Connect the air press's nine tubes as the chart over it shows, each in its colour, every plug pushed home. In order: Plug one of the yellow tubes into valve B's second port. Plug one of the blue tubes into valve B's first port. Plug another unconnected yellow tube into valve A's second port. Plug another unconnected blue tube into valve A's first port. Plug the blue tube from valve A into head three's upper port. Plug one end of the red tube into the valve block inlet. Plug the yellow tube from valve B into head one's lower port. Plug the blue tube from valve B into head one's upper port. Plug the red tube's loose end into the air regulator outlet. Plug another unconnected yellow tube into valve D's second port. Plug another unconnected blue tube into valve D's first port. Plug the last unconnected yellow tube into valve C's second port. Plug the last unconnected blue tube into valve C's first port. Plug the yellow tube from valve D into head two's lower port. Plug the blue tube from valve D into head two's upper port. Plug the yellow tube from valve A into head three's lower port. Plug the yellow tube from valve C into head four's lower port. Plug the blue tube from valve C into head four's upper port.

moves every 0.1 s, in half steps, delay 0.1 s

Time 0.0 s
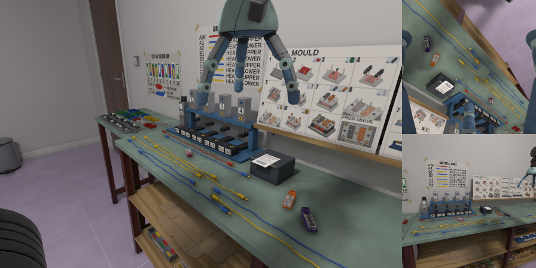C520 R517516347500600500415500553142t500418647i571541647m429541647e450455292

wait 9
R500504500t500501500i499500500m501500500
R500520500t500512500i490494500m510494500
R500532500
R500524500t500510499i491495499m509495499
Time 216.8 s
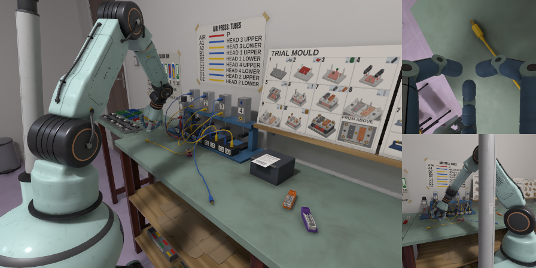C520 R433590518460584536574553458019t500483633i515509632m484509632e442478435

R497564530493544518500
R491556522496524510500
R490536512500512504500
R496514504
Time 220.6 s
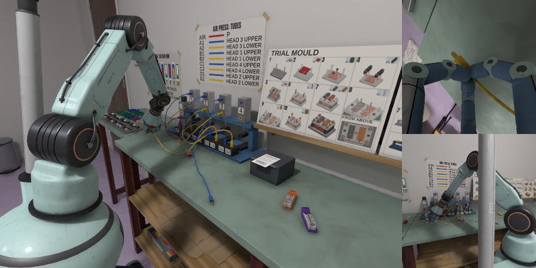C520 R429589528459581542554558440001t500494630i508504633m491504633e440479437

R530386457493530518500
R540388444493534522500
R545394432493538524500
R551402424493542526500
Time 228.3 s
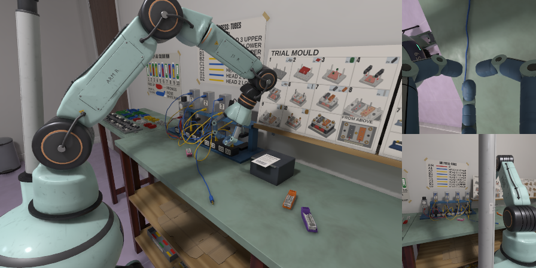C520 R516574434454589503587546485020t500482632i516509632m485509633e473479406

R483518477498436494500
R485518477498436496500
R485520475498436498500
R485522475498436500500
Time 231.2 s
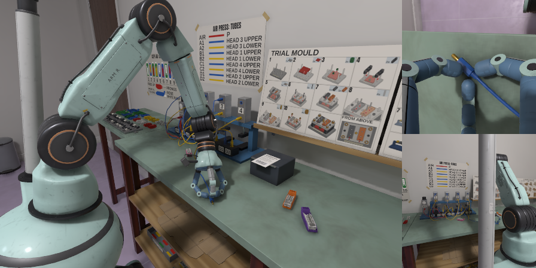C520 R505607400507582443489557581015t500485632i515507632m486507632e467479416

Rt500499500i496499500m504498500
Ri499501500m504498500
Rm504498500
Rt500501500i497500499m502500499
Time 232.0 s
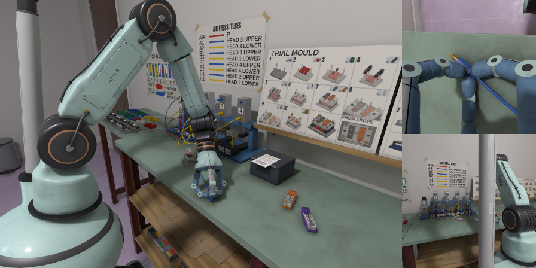C520 R505607400507582443489557581008t500487631i511505632m491505632e467479416

R500472498t500501500
R500460500t500501500m505498497
R500472500i495498497
Rt500502499m506498496
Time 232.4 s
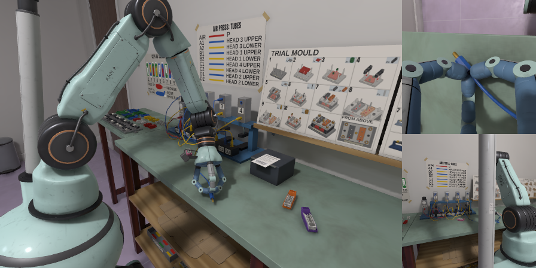C520 R505601400508582443489557581006t500488631i510505632m491504632e463475413

Rt500504498i493497495m507497495
Ri492497495m508496495
R500494502t500504498i491496494m509496494
R500474502500498500500t500505498i490496494
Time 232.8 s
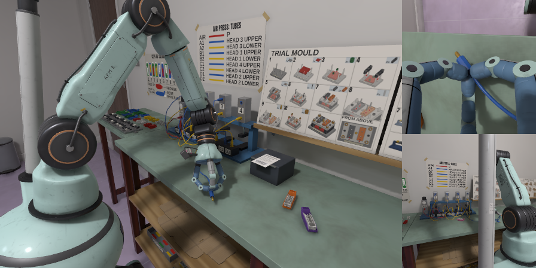C520 R505601400507582443489557581005t500490630i510505632m491504632e463475413

R500450502500492500500i489495493m510495493
R498420508500478502500t500504498i489496492m511495492
R499396518500462502500t500505498i488495492m512495491
R499386528498450502500t500505497i487495491m513495490
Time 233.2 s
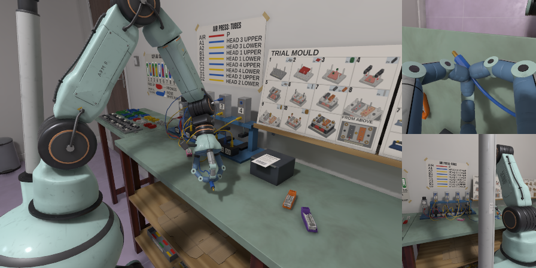C520 R505587401514582445479557580002t500492629i509503632m492503632e451465406

R498388540498442504500
R498400552496438504500t500505497i487494490m514494490
R500416558492438502500
R501428566492438500500
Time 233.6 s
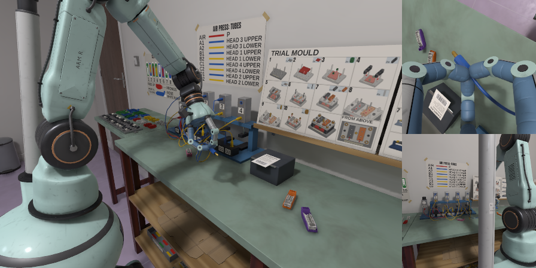C520 R505564411535582454446558562002t500492630i509503632m492503632e433457394

R501436570490438498500
R505446574488438498500
R507456576488440496500
R511464580486438495500
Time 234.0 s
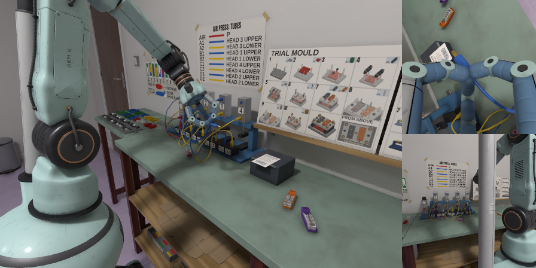C520 R506551427554578468426562525002t500492630i509503632m492503633e428456389

R515472583484438493500
R519484585484440493500
R524492589484440491500
R530500593481440487500
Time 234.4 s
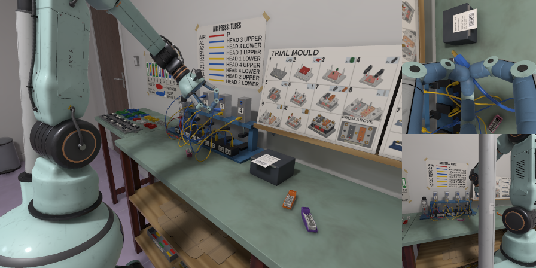C520 R510545446568572487427566482002t500492630i509503632m492503633e430456392

R536508595479442485500
R544514596479444485500
R554516598481446483500
R560518590483454485500
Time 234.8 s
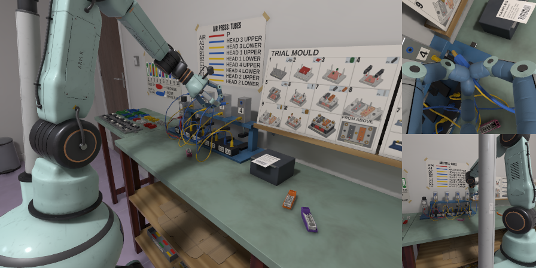C520 R519547467577564508450566444001t500492630i509503632m492503633e436460403

R559518574485464487500
R550516554492476490500
R539514534496486492500
R523508517498492496500
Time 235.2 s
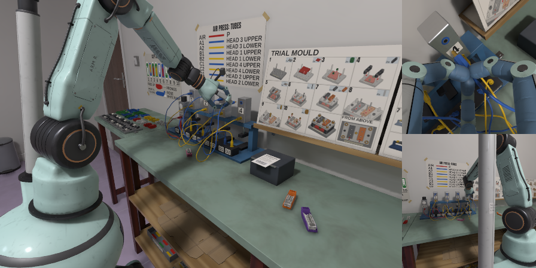C520 R531550483579558520471563428001t500492630i509503632m492503633e443465412

R508502506
hold
hold
hold
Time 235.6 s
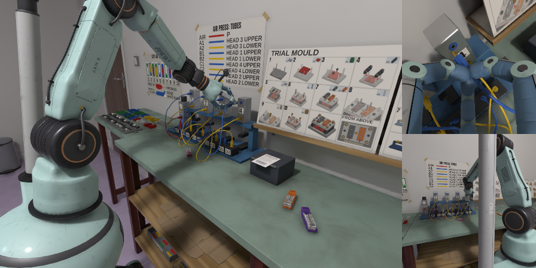C520 R533550484579558521474563427001t500492630i509503632m492503633e444465412

hold
R504502500
R508502500498500504500
R510502502496502504500
R508502502496502504500
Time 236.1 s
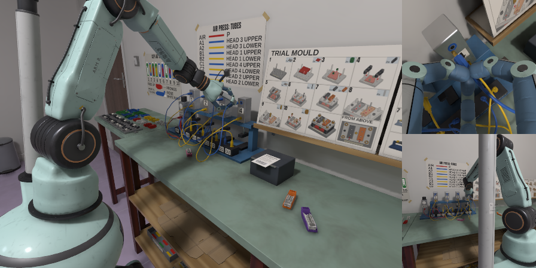C520 R534550484578559521472562427001t500492630i509503632m492503633e445466413

R508502504
R508500506
R508500506
R508500506
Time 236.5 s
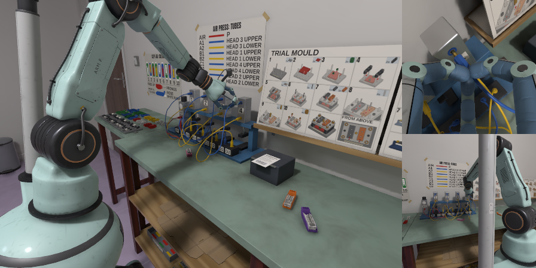C520 R535551485577560519471561426001t500492630i509503632m492503633e446467414

R508500508
R508500508
R510500510
R510500510
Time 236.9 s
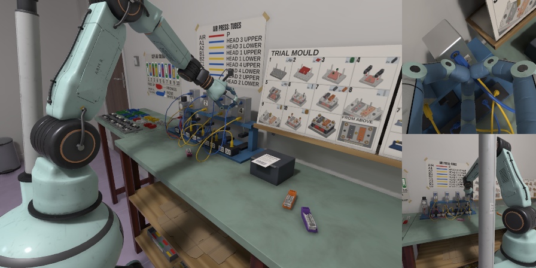C520 R537551486577561519471561426001t500493629i509504632m492503633e446467415

R512500510
R514502511
R517502513
R515502513
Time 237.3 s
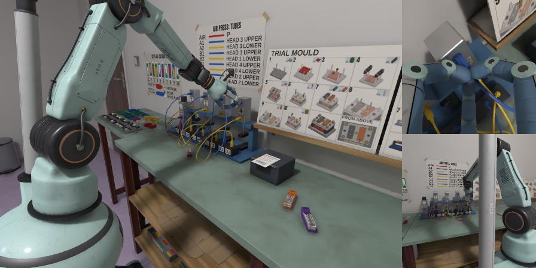C520 R538551487577560519471561426001t500494629i509504632m492504633e447468416

R512500510
R512502510t500504498i486493490
hold
hold
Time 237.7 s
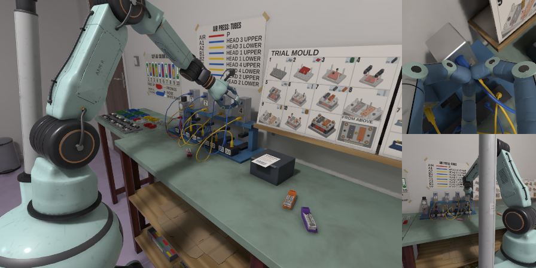C520 R538551488577560519471561426001t500494629i509505632m492505632e447468416

R506502504t500502499i488493492m512493491
R500502498t500497501i495497496m505497496
R498502498t500491503i503502499m496502499
R496500498t500489503i506504500m493505500
R494500496t500490504i507505501m493506501
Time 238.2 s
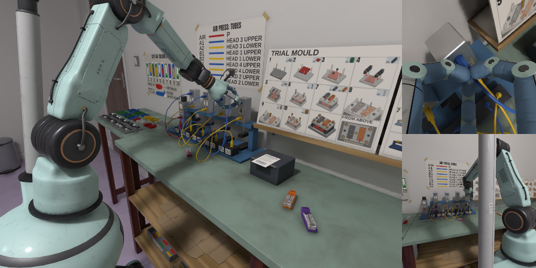C520 R538551487577560519471561426006t500489630i510505631m490505631e447468416

R492498494t500494502i504503501m496503501
R478484493t500499501
R460468490500502500500t500501500
R437450483502508502500
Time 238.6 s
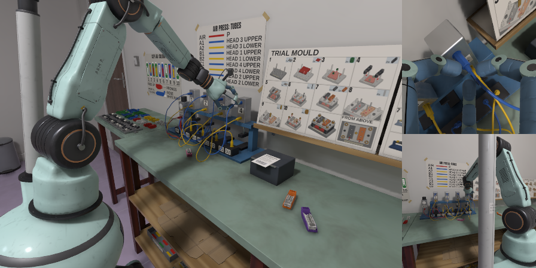C520 R534548486577560519471561426020t500482633i515509632m485509633e443465412

R419438477504518506500
R401442472508530510500
R385456471509540514500t500494500i505503500m495503500
R379472473505546520500t500484501i515509504m485509504
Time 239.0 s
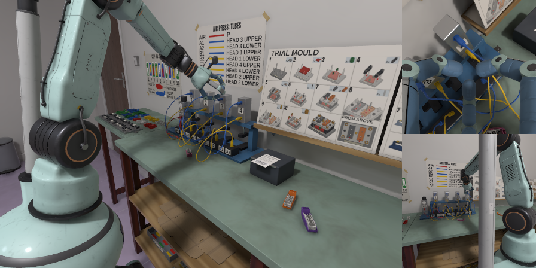C520 R515537480577563510457563435019t500482633i516509632m485509633e434459403

R373480477503548526500t500482508i521512513m479512513
R375490479497544528500t500482512i516509512
R383494481493536524500i509505507
R401496484493524518500
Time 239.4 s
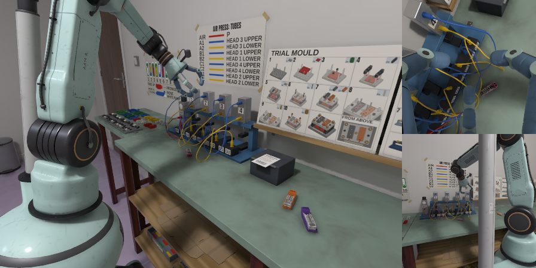C520 R487533474564575487429553454066t500460643i536521645m464521645e431459403

R423498487495516514500
R456500494
Rt500499500
R500502500498502502500t500499500
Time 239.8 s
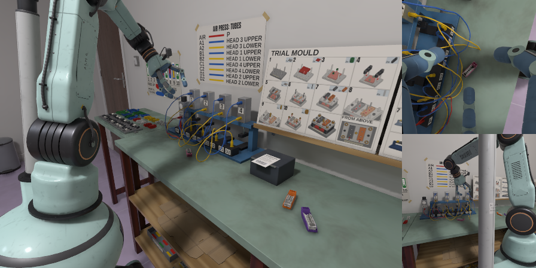C520 R473533472557580480421546460069t500458646i537522645m463522645e430458403

hold
hold
hold
hold
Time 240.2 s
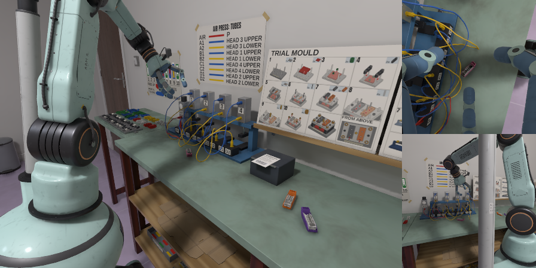C520 R474533472556580479420546460070t500457646i537522645m463522645e430459403

hold
hold
hold
hold
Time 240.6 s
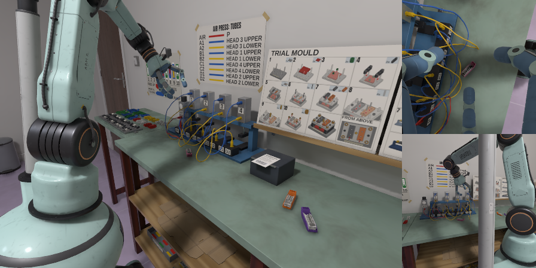C520 R474533472556580479420546460070t500457646i537522645m463522645e430459403

hold
hold
hold
hold
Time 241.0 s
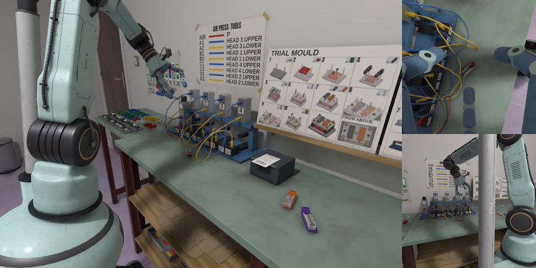C520 R474533472556580479420546460070t500457646i537522645m463522645e430459403

done
